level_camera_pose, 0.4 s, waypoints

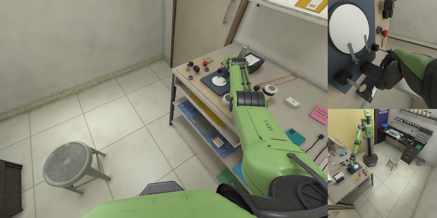R 440 511 689, 79 46 41, -53 16 83, 48, tips 15 15 124, 23 78 125, 7 78 125, -10 40 66. Base. Camera 609, 0 82 58, 100 0 0
R610628422579546541447516583048t500500500i500500500m500500500r500500500 B500500500

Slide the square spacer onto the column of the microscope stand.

R600625417576550542446512584047r500500499
